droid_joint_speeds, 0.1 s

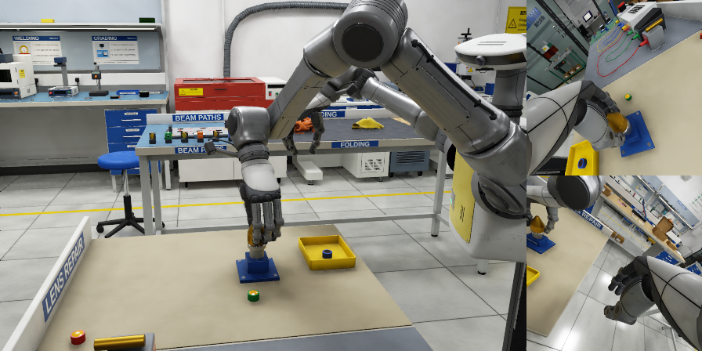R joints 98 61 -58 116 -97 87 -116, 510 -82 1012, 0 0 -100, 97 25 0, 30, tips 15 28 134, 25 74 135, 7 74 135, -11 75 131. L joints 133 42 -134 105 131 -86 171, 571 247 907, 0 0 -100, 49 -87 0, 37, tips 14 -24 134, 25 -77 136, 7 -76 136, -11 -77 131. Torso joints 525. Camera 396 1100 1282, 18 -94 -28, -98 -18 0

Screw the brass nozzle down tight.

[0.00, 0.00, 0.00, 0.00, 0.00, 0.00, 0.00, 0.71, 0.000, 0.000, 0.000, 0.000, 0.000, 0.000, 0.000, 0.000, 0.000, 0.000, 0.000, 0.000, 0.10, 0.15, 0.02, 0.47, -0.64, 0.24, -0.48, 0.83, 0.000, 0.000, 0.000, 0.000, 0.000, 0.000, 0.000, 0.000, 0.000, 0.000, 0.011, 0.000, 0.000]
